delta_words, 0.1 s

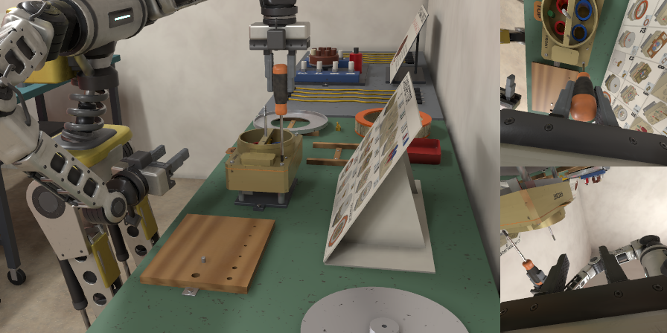R -173 378 1078, 47 -15 87, -88 1 47, 48. L 52 250 1099, 0 100 -1, 97 0 -23, 29. Base. Camera 529, -1 36 93, 100 4 0

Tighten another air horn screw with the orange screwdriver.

R right 0 L up 14 ccw 1 close 16 B500500500
